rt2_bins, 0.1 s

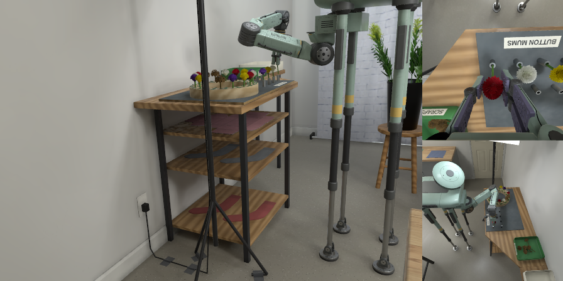R 521 -188 977, 11 0 -99, 0 100 0, 33. Base. Camera -249 1802 1130, 51 -81 -28, -85 -52 -6

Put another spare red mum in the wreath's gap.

0 128 128 144 128 128 128 188 128 128 128
